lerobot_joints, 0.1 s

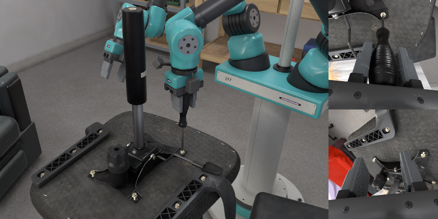R joints -2 34 109 -69 21 -18, 713 -260 973, 48 -1 -88, -86 21 -47, 49. L joints -24 50 81 -22 60 114, 690 17 968, -1 1 -100, -97 24 1, 34. Camera 1319 519 1450, -63 -57 -53, -67 74 0
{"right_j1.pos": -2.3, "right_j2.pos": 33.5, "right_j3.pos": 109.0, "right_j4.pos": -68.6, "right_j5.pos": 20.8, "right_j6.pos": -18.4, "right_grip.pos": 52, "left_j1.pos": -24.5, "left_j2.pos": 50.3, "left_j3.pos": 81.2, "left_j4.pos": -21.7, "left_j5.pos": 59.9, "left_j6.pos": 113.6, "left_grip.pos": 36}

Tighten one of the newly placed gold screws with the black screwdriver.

{"right_j1.pos": -2.3, "right_j2.pos": 33.5, "right_j3.pos": 109.0, "right_j4.pos": -68.6, "right_j5.pos": 20.8, "right_j6.pos": -18.4, "right_grip.pos": 52, "left_j1.pos": -24.4, "left_j2.pos": 50.3, "left_j3.pos": 80.8, "left_j4.pos": -21.1, "left_j5.pos": 60.2, "left_j6.pos": 139.6, "left_grip.pos": 1}
